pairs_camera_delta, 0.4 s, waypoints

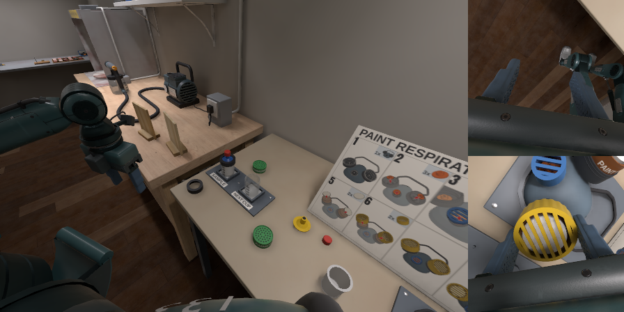R 397 379 225, -25 55 80, -4 -83 55, 69. L -266 68 453, 0 77 63, 94 22 -27, 66. Base. Head 23 38. Camera 1353, 0 -78 -62

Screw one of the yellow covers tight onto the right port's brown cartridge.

R: position x=+0 y=+1 z=+0 rotation rx=-13.0 ry=+28.3 rz=+41.4 grip=-3 | L: position x=+0 y=+0 z=+0 | base forward=+0 left=+0 turn_left=+0.0
